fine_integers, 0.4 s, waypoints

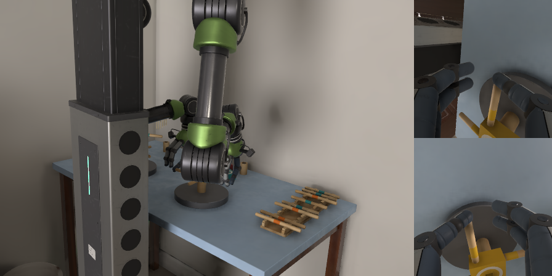R 287 -78 97, -18 -4 -98, -96 -21 18, 24, tips 0 -22 146, 12 20 146, -12 20 146. L 206 140 105, -63 -14 -76, 74 17 -65, 24, tips 0 21 146, 12 -20 146, -12 -20 147. Base. Camera -593 -967 582, 63 73 -26, 76 -65 4
28656,-7826,9684,23317,-18752,-1644,2449,0,-2197,14614,1151,1955,14644,-1152,1969,14643,20619,13987,10504,-16186,-20323,7377,2375,0,2110,14555,1152,-1963,14644,-1151,-1988,14678,0,0,0

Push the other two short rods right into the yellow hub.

28414,-6569,9684,23333,-18807,-1719,2315,0,-2097,14514,1151,1967,14639,-1151,1981,14638,21013,12600,10504,-16211,-20361,7471,2368,0,2104,14567,1152,-1908,14672,-1151,-1975,14683,-19,4,1
